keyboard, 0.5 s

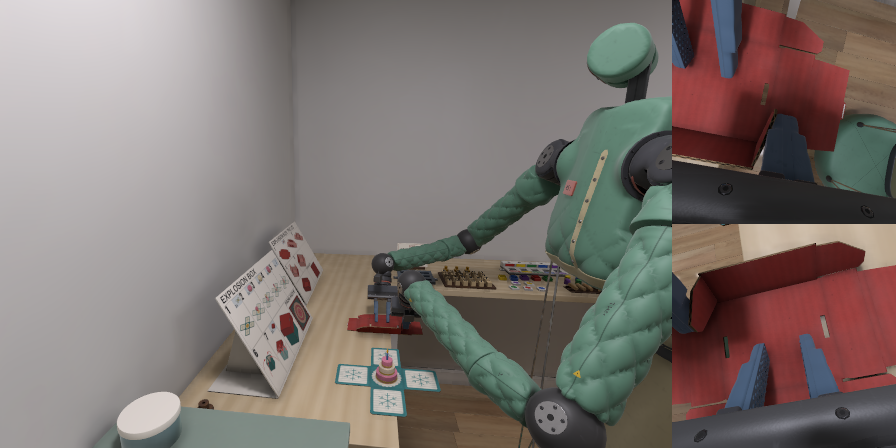R 170 589 1115, -7 82 -57, -99 0 11, 30. L 245 578 1056, 5 90 44, 99 0 -11, 0. Base. Camera 1457, 0 20 98, 100 0 0

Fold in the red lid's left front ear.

R> s1 L> a37 r10 s58 B 0 0 -0.1
